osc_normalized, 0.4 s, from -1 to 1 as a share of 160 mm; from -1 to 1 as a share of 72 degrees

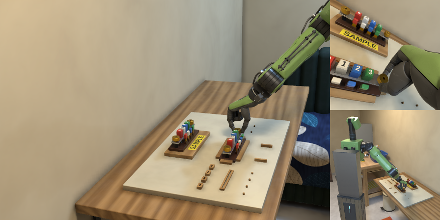R 270 -513 887, 2 -3 -100, 43 -90 3, 9, tips 13 30 124, 15 63 125, 7 45 63, -10 43 56. Base. Camera 1132 647 1491, -42 -84 -34, -89 46 -5

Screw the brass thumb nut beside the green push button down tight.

[-0.006, 0.000, 0.003, 0.004, -0.033, -0.210, 1.00, 0.000, 0.000, 0.000, 0.000, 0.000, 0.000, 0.000, 0.000, 0.000, 0.000, 0.000, 0.000, 0.000, 0.000, 0.000]
